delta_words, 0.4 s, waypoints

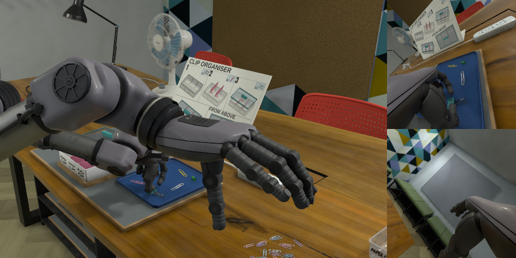R 77 253 400, 45 82 -34, 77 -55 -31, 96, tips 15 -12 123, 26 105 124, 5 106 125, -16 106 122, -40 102 103. L -104 554 964, 0 100 0, -26 0 -97, 9, tips 15 -29 108, 22 -63 110, 5 -44 74, -11 -40 66, -27 -38 60. Base. Camera 589, 0 37 93, 100 0 0

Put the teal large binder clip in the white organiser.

R right 0 L right 4 down 22 near 1 cw 1 open 1t500500500i500500500m500500500r500500499l500500500 B500500500
